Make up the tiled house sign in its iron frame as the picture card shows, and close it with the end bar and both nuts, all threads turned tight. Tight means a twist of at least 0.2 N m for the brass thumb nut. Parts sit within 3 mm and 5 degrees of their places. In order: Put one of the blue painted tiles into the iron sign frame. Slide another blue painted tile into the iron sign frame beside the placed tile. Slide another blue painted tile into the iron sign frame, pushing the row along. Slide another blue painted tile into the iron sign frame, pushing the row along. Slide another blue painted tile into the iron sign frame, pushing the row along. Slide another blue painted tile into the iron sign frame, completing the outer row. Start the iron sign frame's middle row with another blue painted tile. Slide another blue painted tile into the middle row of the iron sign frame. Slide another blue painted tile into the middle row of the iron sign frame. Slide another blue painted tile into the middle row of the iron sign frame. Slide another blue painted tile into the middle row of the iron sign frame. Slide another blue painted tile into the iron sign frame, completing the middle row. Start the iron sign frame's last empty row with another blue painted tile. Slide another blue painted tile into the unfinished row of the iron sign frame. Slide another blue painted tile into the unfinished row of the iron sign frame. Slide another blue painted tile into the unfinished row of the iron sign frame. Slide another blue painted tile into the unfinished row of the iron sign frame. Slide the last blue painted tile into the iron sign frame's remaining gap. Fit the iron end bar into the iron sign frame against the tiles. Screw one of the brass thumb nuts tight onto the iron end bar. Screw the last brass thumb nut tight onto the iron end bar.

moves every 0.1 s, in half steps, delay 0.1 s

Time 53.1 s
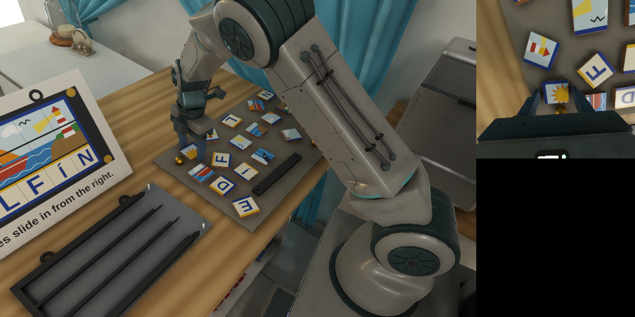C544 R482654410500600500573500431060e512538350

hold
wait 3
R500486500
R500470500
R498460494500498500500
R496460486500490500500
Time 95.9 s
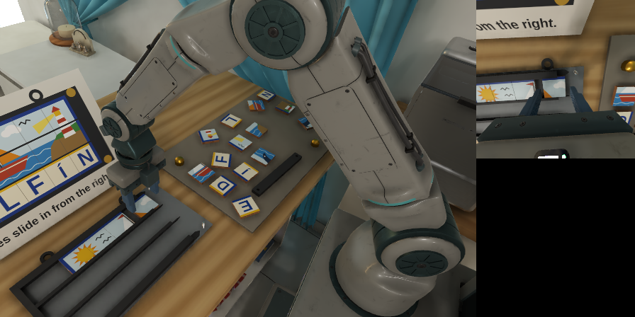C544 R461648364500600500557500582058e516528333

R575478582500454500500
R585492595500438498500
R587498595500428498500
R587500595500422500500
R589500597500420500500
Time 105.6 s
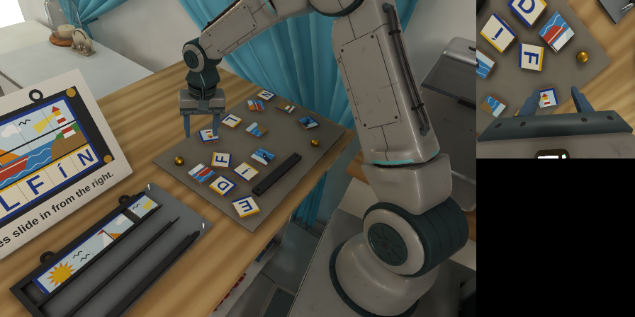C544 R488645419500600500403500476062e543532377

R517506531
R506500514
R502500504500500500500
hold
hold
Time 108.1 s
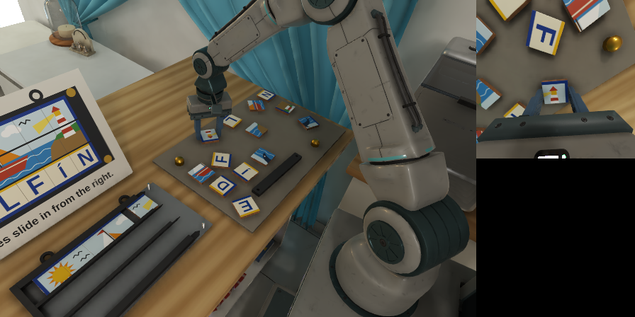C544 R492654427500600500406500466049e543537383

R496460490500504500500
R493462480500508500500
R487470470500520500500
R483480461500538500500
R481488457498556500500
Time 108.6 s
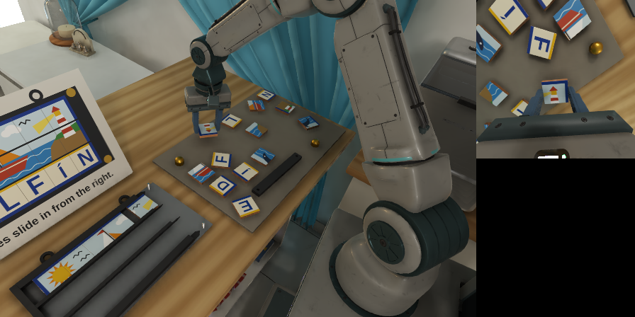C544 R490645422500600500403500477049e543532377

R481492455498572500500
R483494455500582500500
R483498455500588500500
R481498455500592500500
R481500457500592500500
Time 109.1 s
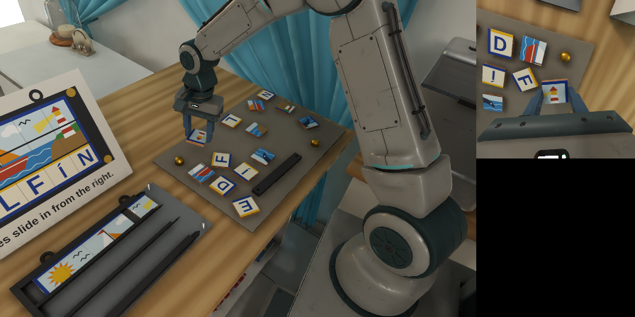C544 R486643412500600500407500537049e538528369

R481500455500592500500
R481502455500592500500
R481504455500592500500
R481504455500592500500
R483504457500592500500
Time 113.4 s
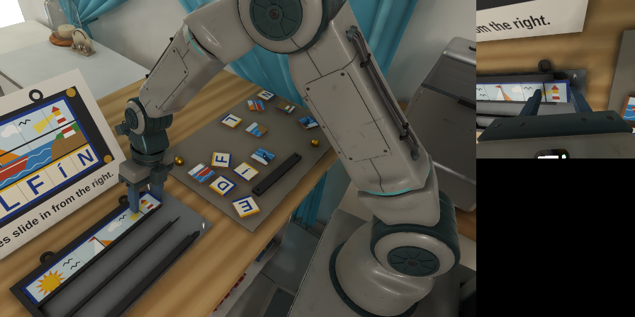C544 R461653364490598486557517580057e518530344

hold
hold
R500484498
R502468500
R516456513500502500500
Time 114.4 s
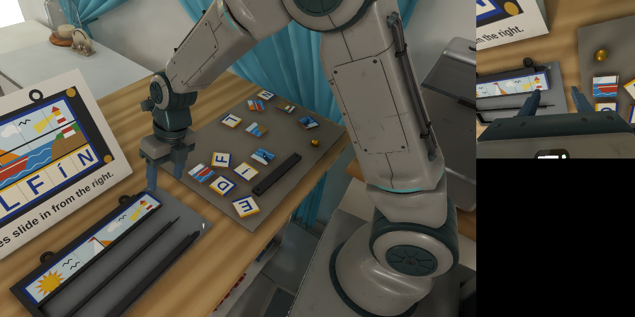C544 R473644373488599488569517570062e528522343

R574500564502568498500
R576500564502578496500
R574500564500586496500
R576500564500590496500
R578500565500592494500
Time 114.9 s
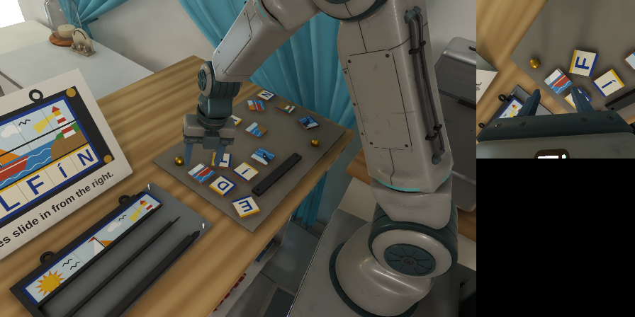C544 R493643390486599498598514512062e534519345

R576500562500592494500
R576500562498592496500e484508499
R578500563498592496500e480512505
R578500563498592496500
R578500563498592496500
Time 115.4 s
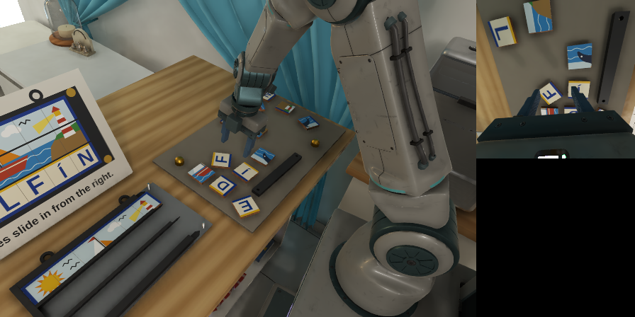C544 R513643407493600506575509434062e532520345

R578500561496592498500
R576500560496592498500
R576500560496592498500
R576500560496592500500
R576500560496592500500
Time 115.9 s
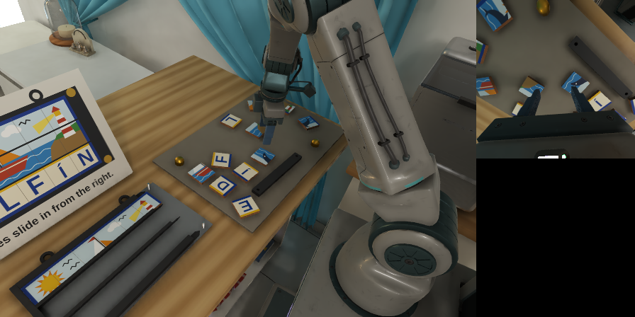C544 R535643424500600504492504400062e525529355

R576500560496590500500
R576502558498584502500
R576504558498578502500
R576506560498566502500
R572510560498554502500
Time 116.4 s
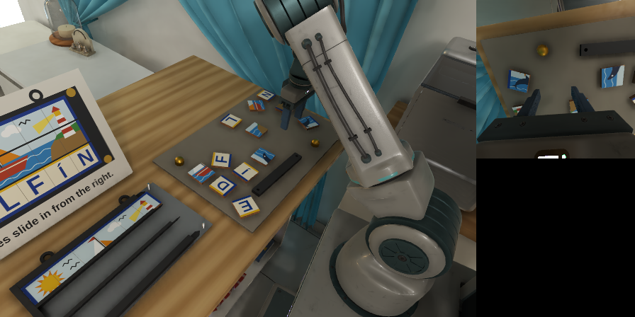C544 R555644440501600500427501431062e524540371

R568510554500540502500
R561508548500526500500
R545506535500514500500
R527506523
R514502510502502500500
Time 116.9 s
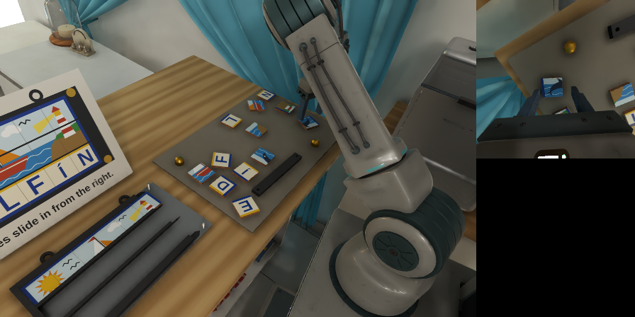C544 R568646451500600499414500449062e529547383

hold
hold
hold
hold
R498510502e494512504
R498522504500502500500
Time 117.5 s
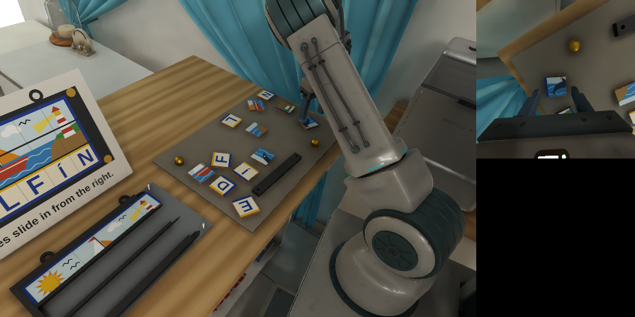C544 R569647452500600500414500450062e530548384

R498530504
R500530502500502500500
R500524500
R500518500
hold
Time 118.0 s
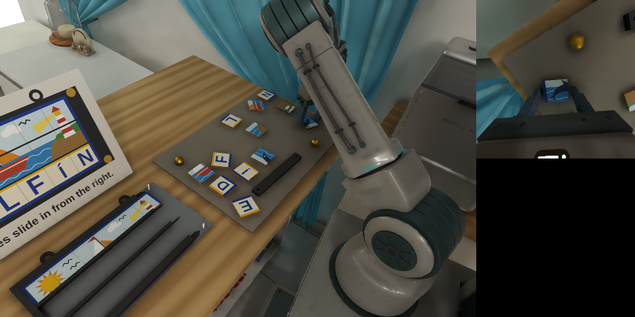C544 R568653452500600500413500451062e529552386

R500502500
hold
R500500500500500500479
R500500500
hold
hold
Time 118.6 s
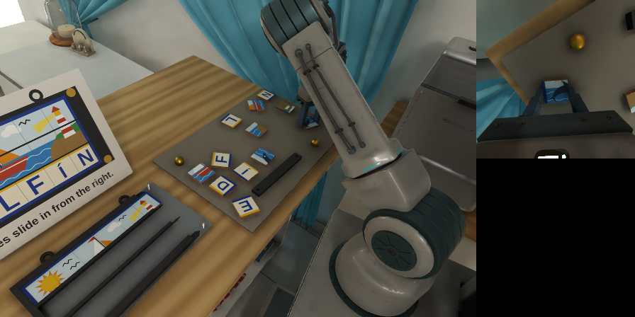C544 R569654452500600500413500451049e529552387

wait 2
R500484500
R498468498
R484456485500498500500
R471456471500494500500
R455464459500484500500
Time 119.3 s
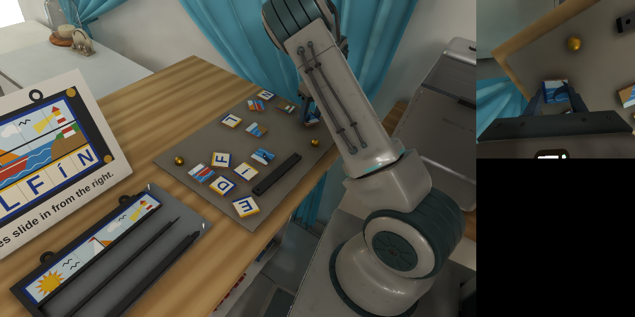C544 R567647450500600500413500450049e528547381

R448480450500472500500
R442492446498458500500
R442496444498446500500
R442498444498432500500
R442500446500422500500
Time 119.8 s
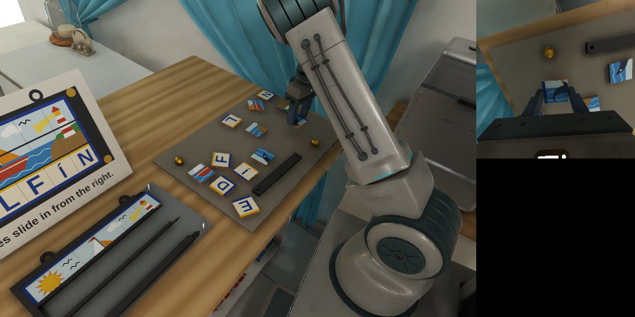C544 R554643438500600500432500427050e525538370

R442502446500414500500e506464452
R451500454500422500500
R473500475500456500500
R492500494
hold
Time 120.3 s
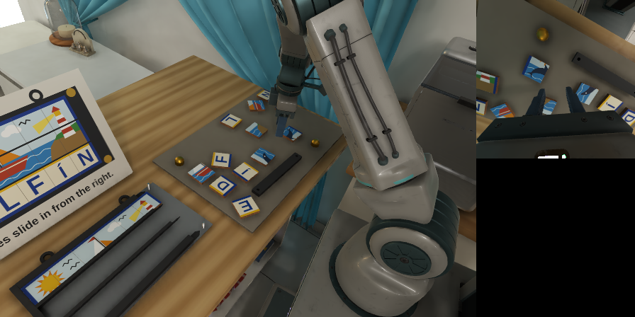C544 R541643427500600501489501401041e526530359

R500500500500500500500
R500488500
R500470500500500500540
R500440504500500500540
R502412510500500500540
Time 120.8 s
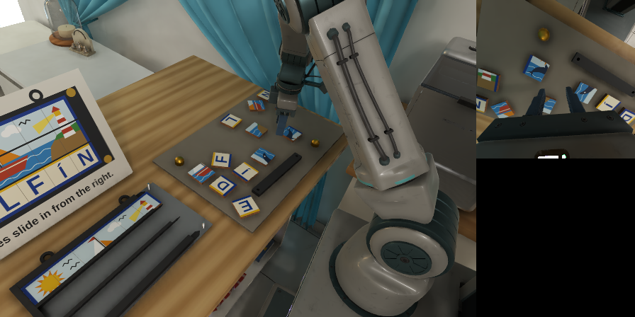C544 R541641427500600501489501401041e527529358

R505414526500500500539
R509440546
R508472552
R507490544498500500500
R505498524
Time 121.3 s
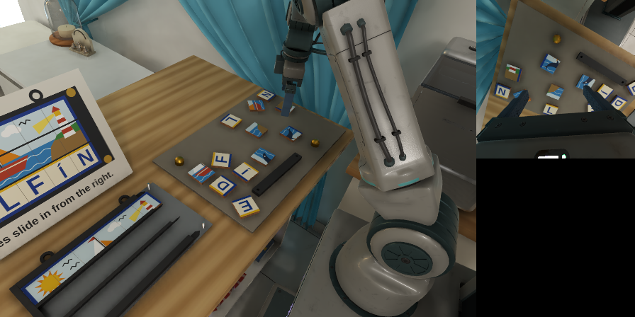C544 R543624435500600501489501401110e531526357

R504500510
R500500502
hold
hold
R506514500500516500500
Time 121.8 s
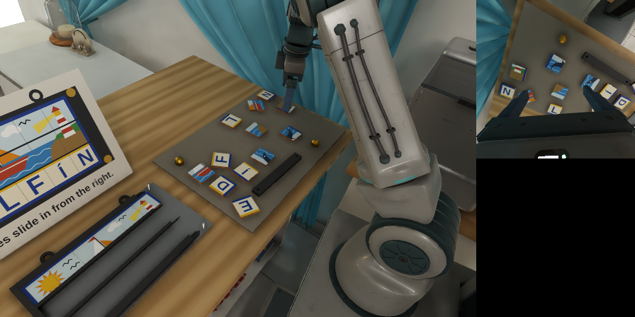C544 R543624438500600500489500401110e530528360

R512530498500532500500
R522556497500550500500
R532576495500558500460
R536580493500560500460
R530570495500556500460
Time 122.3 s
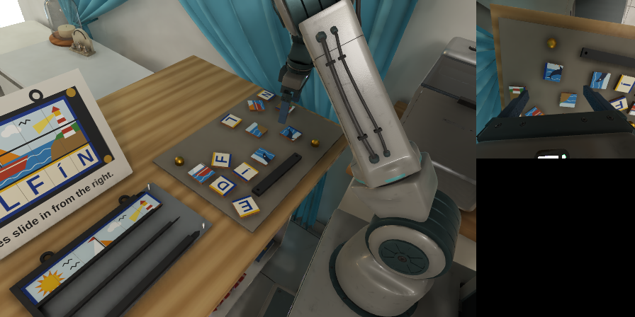C544 R549637437500600500454500411095e527533364

R520548495500538500482
R512530498500516500500
R506514498
hold
hold
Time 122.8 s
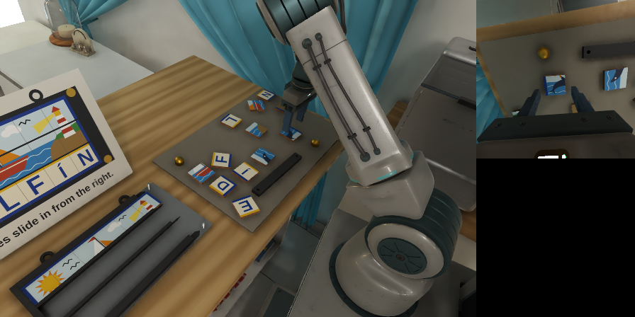C544 R553646437500600500435500424062e524539370

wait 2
R500510502500502500500
R502522502
R502530502
R502532500
R500526500e490516510
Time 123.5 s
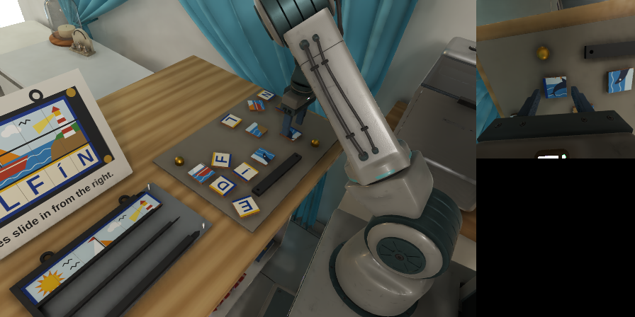C544 R553650437500600500434500425062e524540372

R500518500
R500508500
hold
hold
R500500500500500500479
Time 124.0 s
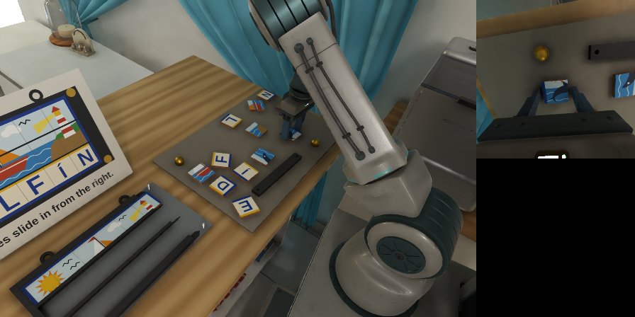C544 R553654437500600500434500425062e523543373

hold
hold
hold
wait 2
R500482500
R498466498
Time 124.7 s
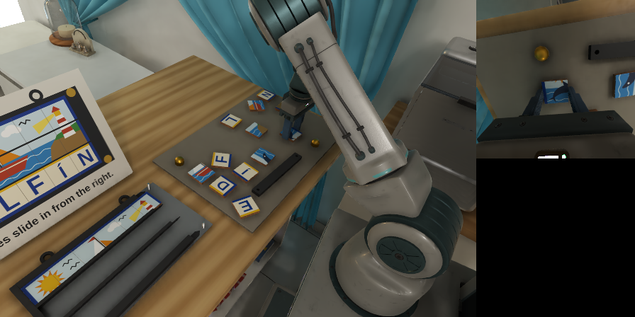C544 R553653437500600500434500425049e523542373

R484454485500496500500
R469456471500492500500
R455466459500478498500
R449482452500464498500
R445492452500448500500
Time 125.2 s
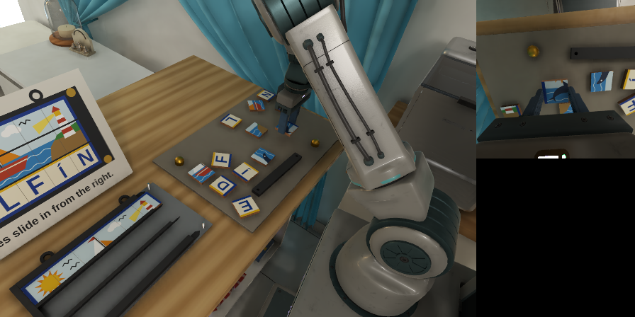C544 R545644429501600500447500415049e522534361

R446498450500434500500
R446500448498420500500
R446500448498410500500
R446498450500404500500
R446498450500404500500
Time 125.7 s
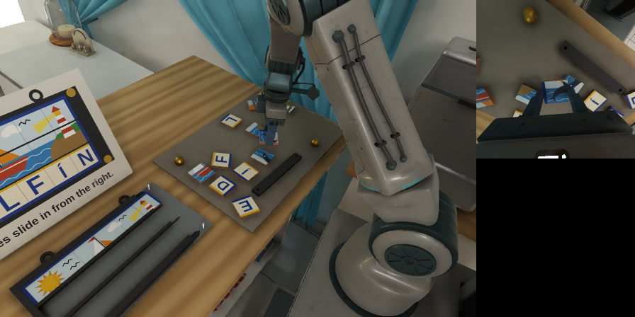C544 R532644417500600500508500400049e525527353

R446500450498404500500
R446502448498404500500
R446500450500404500500
R446498448500404500500
R446500450498402500500
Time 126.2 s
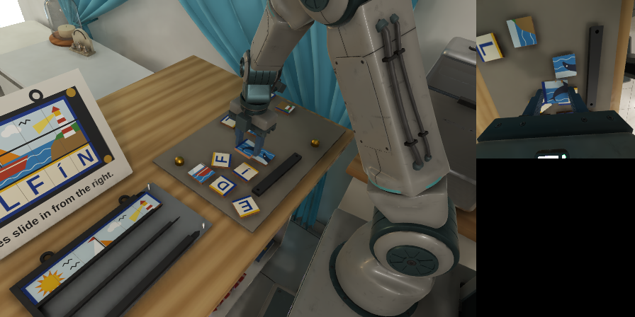C544 R518643404500600501582500443049e531521346

R446500450498402500500
R444500450500404500500
R446502448500406500500
R446506448500406500500
R446508450500410502500
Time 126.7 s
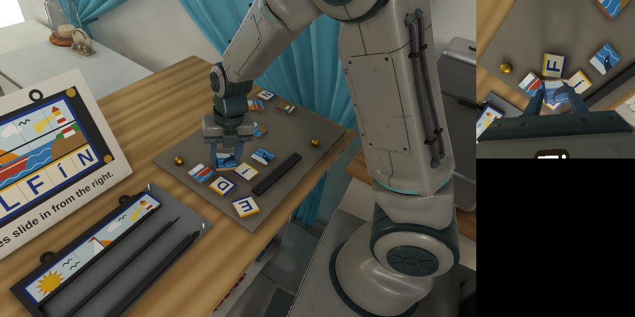C544 R503644390500600500596500527049e534518342

R446512450500422502500
R447514452500434500500e480510489
R447516452500450500500
R449516452500466500500
R461512463500482500500
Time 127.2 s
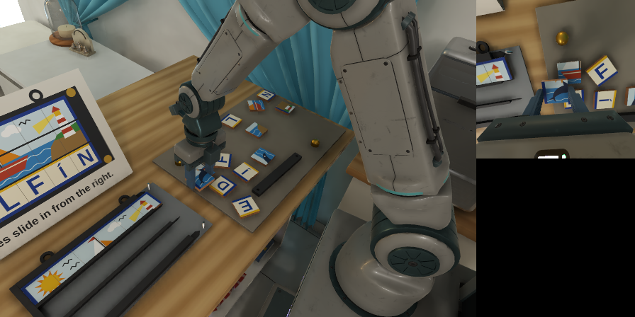C544 R488648376500600500562500579049e529521339

R473508475498492500500
R486504488
R496502496500500500500
hold
hold
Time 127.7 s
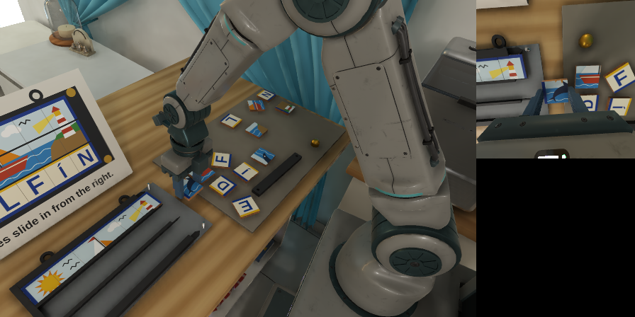C544 R485649373500600500559500581049e527522339

R502500502
hold
hold
hold
R496508492
R491516484
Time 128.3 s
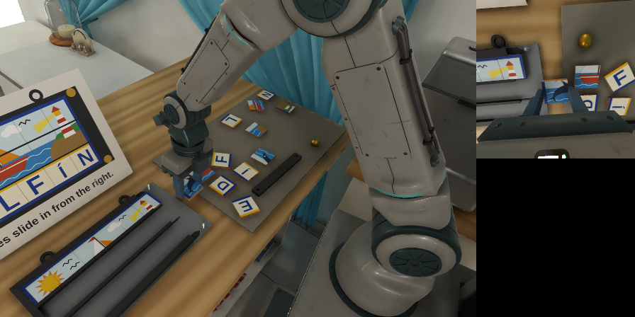C544 R485649373500600500559500581049e527522339

R485524478
R481526473
R477520469
R475510467
R473502463
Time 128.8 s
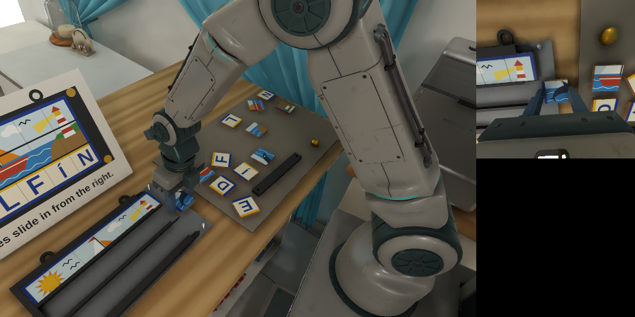C544 R480655367500600500559500581049e522524337

R471502457500500500510
R467502453500500500508
R467500455
R473500465
R483500477
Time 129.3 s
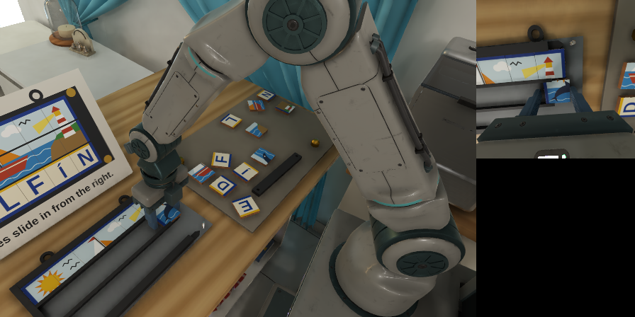C544 R472655356500600500559500581057e519526331

R492500490
hold
hold
R500484500
R502468502500498500500
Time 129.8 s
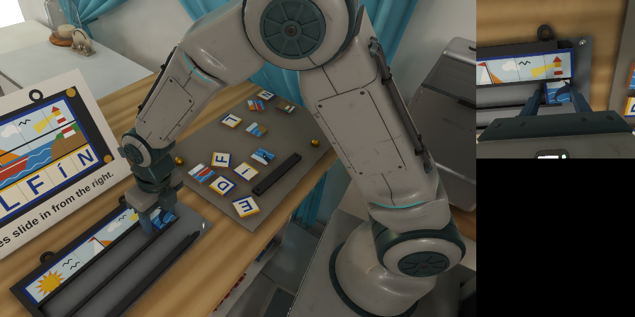C544 R471655354500600500559500581057e518526329

R516454515500494500500
R533450531500488500505
R560460556500472500500
R582476577500454500500
R593492587500436500500
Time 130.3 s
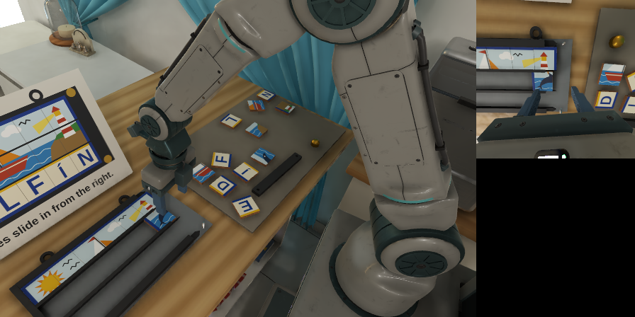C544 R480644362500600500546500589062e528520331

R595496589500424498500
R595500587500418498500
R595500587500418500500
R595502589500418500500
R595502589502418498500
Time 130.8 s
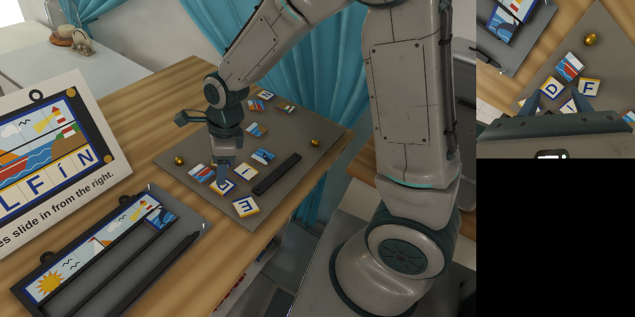C544 R504643385499600499479500598062e542516346

R593506585502418498500
R587510581500422500500
R576512570500436500500
R560510556500452500500
R539506535502472500500e511506520
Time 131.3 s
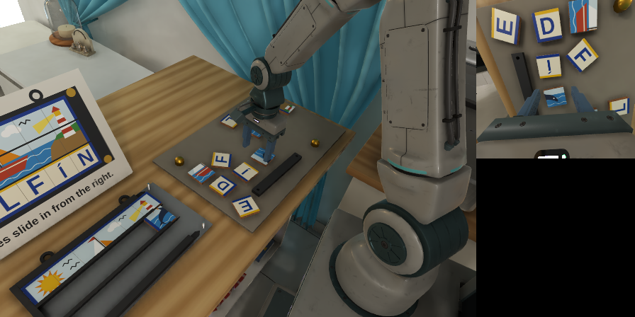C544 R528646407500600499421500562062e556517361

R523504523e502504508
R510502510502498498500e500502504
R506500504500500498500e502502502
hold
hold
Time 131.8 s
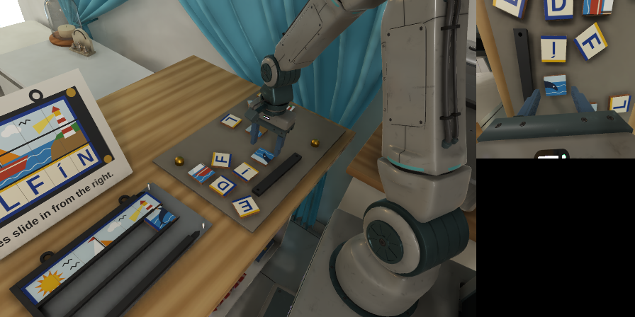C544 R531646410500600500418500558062e557518363

hold
hold
R500510498
R500520498
R500530500
R500530500500498500500
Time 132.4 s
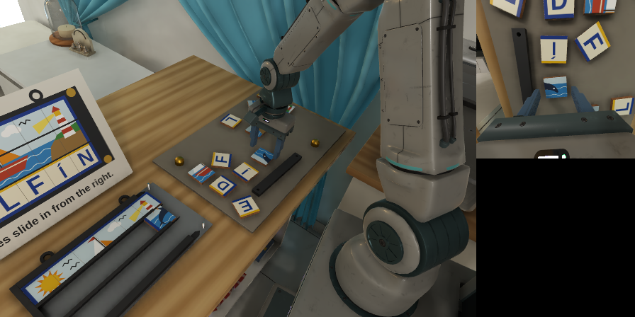C544 R531650409500600500418500558062e555520365

R500524500
R500516500
R500508500
hold
hold
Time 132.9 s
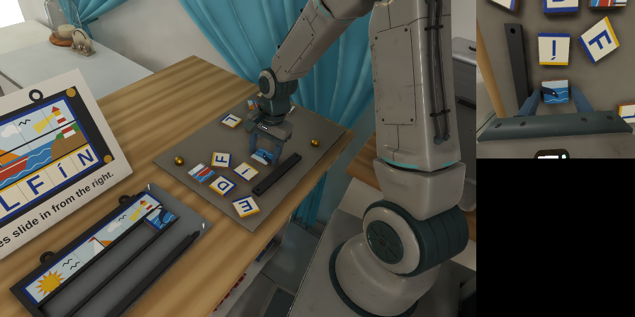C544 R531654409500600500418500557062e554521368

R500500500500500500479
hold
hold
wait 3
R500484500
R496468498500502500500
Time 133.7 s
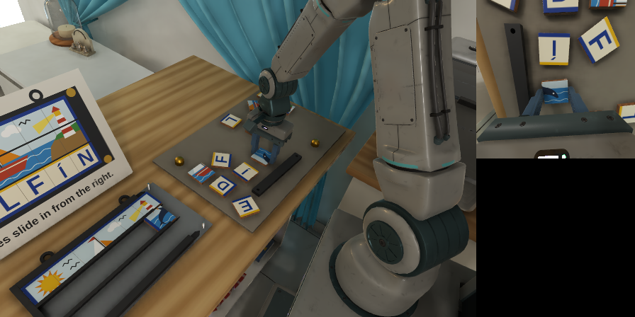C544 R531654409500600500418500557049e554521368

R480454485500508500500
R459454469500516500500
R439466454500540500500
R428482446500564502500
R422494439500580502500
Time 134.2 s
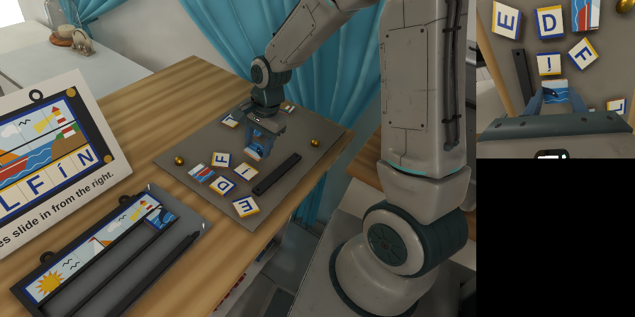C544 R522644402500600500432500573049e551516356

R422498439500590500500
R422502439498594500500
R422506439498594500500
R422510439500594502500
R424516440500592502500
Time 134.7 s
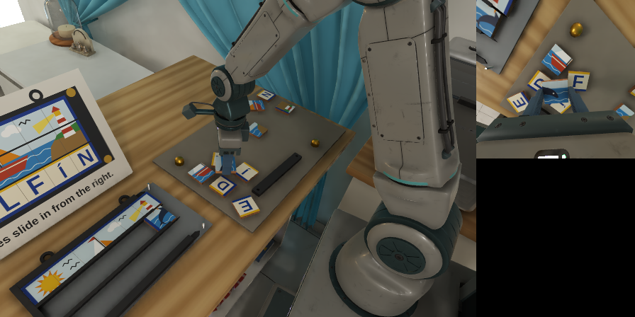C544 R501644386500600500506500600049e538518346

R428520446500580502500
R438522452500562500500
R455516465500538500500
R473510477500516500500
R488504492
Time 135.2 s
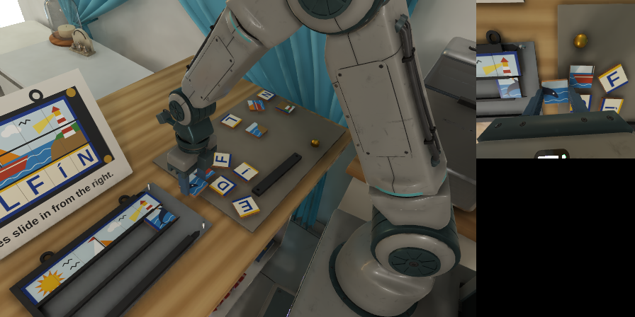C544 R486649375500600500557500582049e528521339

R496502498
hold
R500498500500502500500
hold
hold
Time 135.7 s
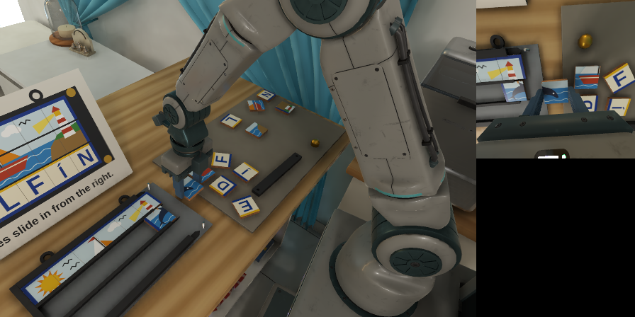C544 R485649374500600500559500581049e527522339

hold
R494508492
R489516484e482510491
R483524477e476514489
R481526473e476514489
R479520469e480510487
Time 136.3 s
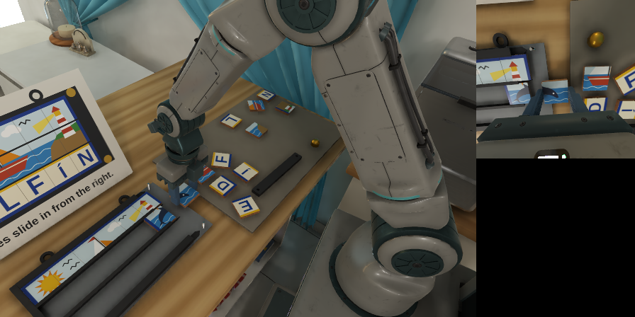C544 R482654369500600500559500581049e522524337

R475510467500500502500e485506483
R473502461
R469504457500502500510
R463504453500502500508
R465502455
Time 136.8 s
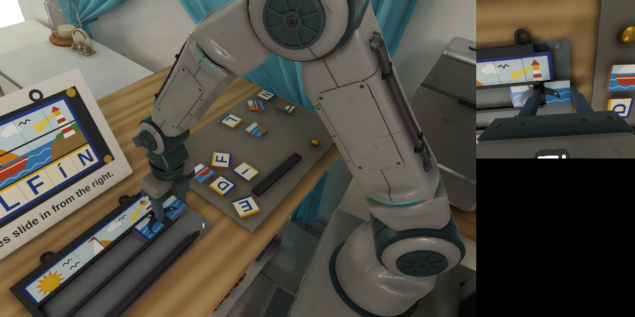C544 R475655360500600500559500580058e520525332

R473498465
R485498478
R492500490
hold
R500500500
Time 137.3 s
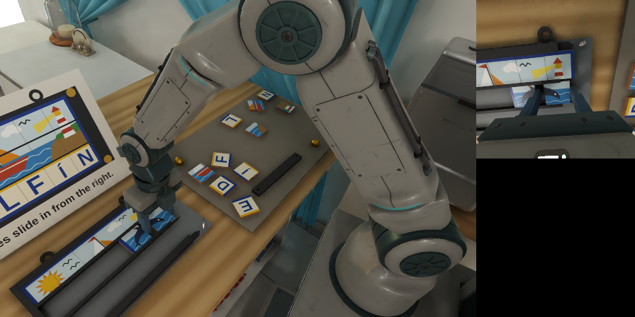C544 R470655354500600500559500580057e517527328

hold
R500498500
R500486500
R502470502
R511454518
R523448539
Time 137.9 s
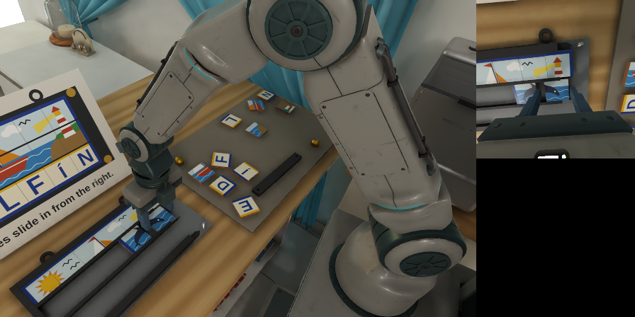C544 R470651354500600500559500580057e519525327

R542460571500502500500
R555478594500504500500
R563494606500506500500
R561504604
R551510588500504500500
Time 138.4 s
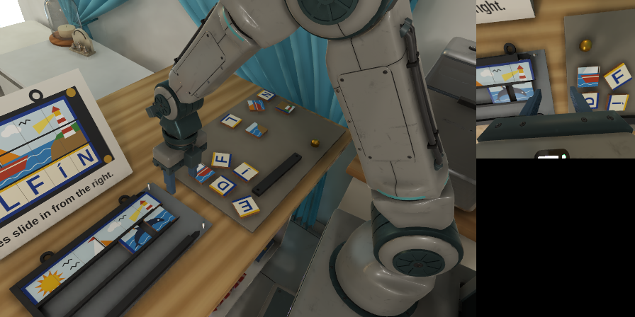C544 R483644375499600500562500579057e528520335

R540512569500504498500
R529510547
R517508529
R508504514
hold
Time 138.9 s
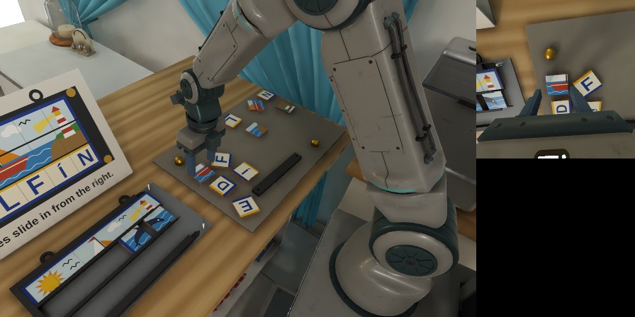C544 R491646389500600500563500577057e529522345

hold
hold
hold
R500500500500492500500
R500500500500478500500
R500498500500458500500
